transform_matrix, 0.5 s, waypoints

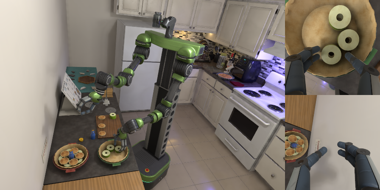R 865 50 1281, 88 1 -48, 48 -6 87, 26, tips 0 -22 145, 12 21 147, -12 21 146. L 622 139 908, 26 2 -97, -11 -99 -5, 64, tips 0 41 145, 12 -40 147, -12 -40 147. Camera 1327 875 1916, -68 -56 -47, -68 72 13
right matrix: 0.022 0.482 0.876 0.865 0.998 -0.059 0.007 0.050 0.055 0.874 -0.482 1.281; gripper: 0.026; thumb: 0.000 -0.022 0.145; index: 0.012 0.021 0.147; middle: -0.012 0.021 0.146
left matrix: 0.960 -0.105 0.261 0.622 -0.114 -0.993 0.017 0.139 0.257 -0.046 -0.965 0.908; gripper: 0.064; thumb: 0.000 0.041 0.145; index: 0.012 -0.040 0.147; middle: -0.012 -0.040 0.147

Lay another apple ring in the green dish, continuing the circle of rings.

right matrix: 0.022 0.482 0.876 0.864 0.998 -0.059 0.007 0.049 0.055 0.874 -0.482 1.282; gripper: 0.027; thumb: 0.000 -0.023 0.145; index: 0.012 0.022 0.147
left matrix: 0.925 -0.065 0.373 0.570 -0.087 -0.995 0.043 0.056 0.369 -0.072 -0.927 0.984; gripper: 0.066; thumb: 0.000 0.042 0.145; index: 0.012 -0.041 0.147; middle: -0.012 -0.042 0.147
